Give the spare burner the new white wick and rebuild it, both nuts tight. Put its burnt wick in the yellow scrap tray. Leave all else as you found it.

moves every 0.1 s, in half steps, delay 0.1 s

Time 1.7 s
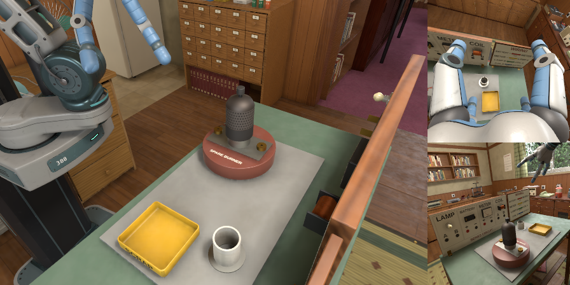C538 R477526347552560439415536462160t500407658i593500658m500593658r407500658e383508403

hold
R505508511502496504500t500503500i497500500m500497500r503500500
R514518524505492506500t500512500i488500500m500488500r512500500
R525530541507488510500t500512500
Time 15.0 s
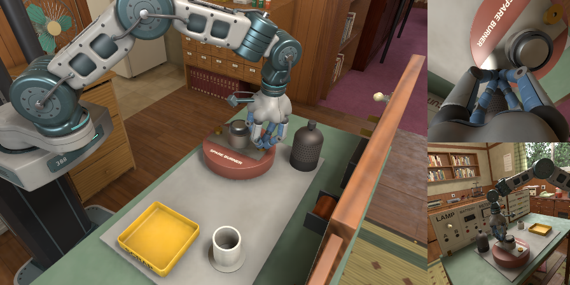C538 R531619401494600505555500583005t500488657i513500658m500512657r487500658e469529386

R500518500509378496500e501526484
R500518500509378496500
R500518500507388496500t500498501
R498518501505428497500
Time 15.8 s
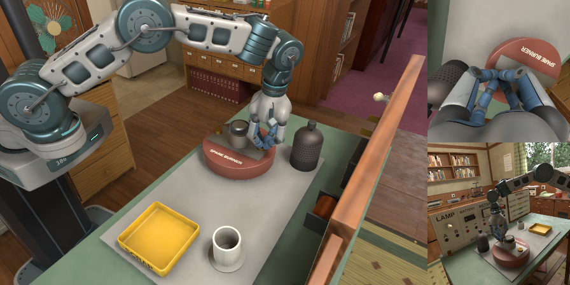C538 R531619401493600505441492581008t500486658i512500657m500514658r487500658e469533383

R498502501
R498490501500508500500
R498488501496548502500i501500501m500501501
R499490498493592504500m500498499
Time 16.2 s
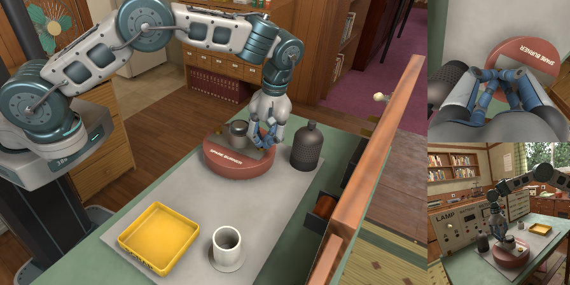C538 R531618401493600505447492584010t500487658i513500658m500516659r487500658e468533383

R502500499492614506500m500497498
R502500499492620506500i500500499m500497498
R500500500492620506500
R500500500492618506500
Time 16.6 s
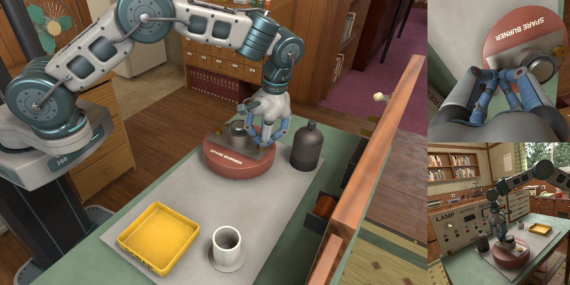C538 R531618401493600505527497596008t500487658i513500658m500513658r487500658e469529385

R500500500492618506500
R500500500492618506500
R500500500492618506500
R500500500492620506500
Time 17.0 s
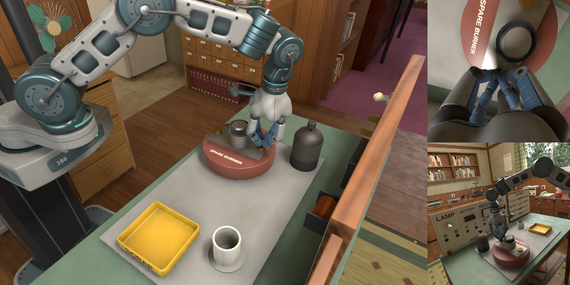C538 R531618401493600505591505540007t500487658i513500657m500513658r487500658e469527387

R500500500491620504500e499494507
R499500498491618504500
R499500498492618506500
R500500500492618506500
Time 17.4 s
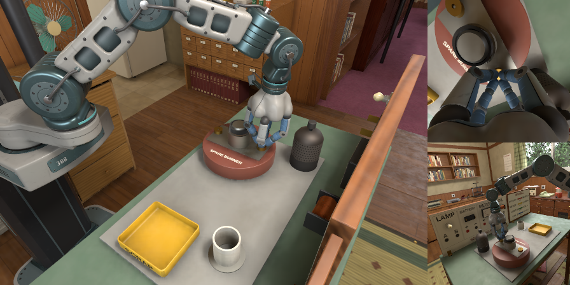C538 R531618401493600505589508454007t500487658i513500657m500513658r487500658e469525389

R498500501492618506500
R500500500492618506500
R500500500492620506500
R500500500491620504500
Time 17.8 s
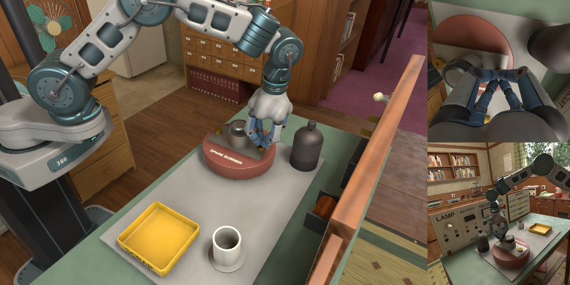C538 R531618401492600505521507402007t500487658i513500657m500513658r487500658e470524392

R500498500491618504500
R500500500492618506500
R500502500492618506500
R500502500492610506500
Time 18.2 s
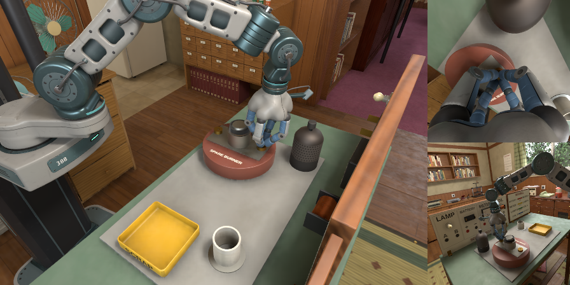C538 R531618401493600505437499422007t500487658i513500657m500513658r487500658e470523395

R498512501495570503500
R500524500498518501500
R500520500504454498500
R501514497506406495500
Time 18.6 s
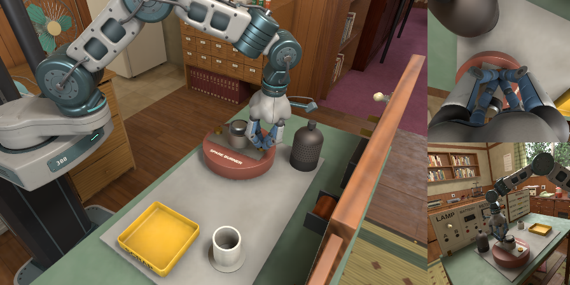C538 R531620401493600505414496449007t500487658i513500657m500513657r487500658e470524397

R502514499508384494500
R502514499508380494500
R502514499508378494500t500501499m500500501
R500514500508378494500t500502499i499500501
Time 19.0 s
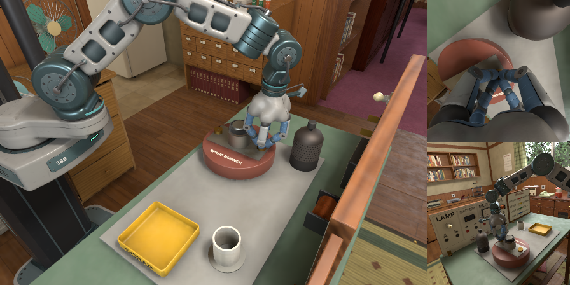C538 R531619401493600505479503402007t500486658i513500657m500512656r487500658e471524395

R500514500509378496500m500501502
R500514500509378496500e503514479
R500514500509378496500t500503498i500500499
R500514500511378495500t500504498m500502502
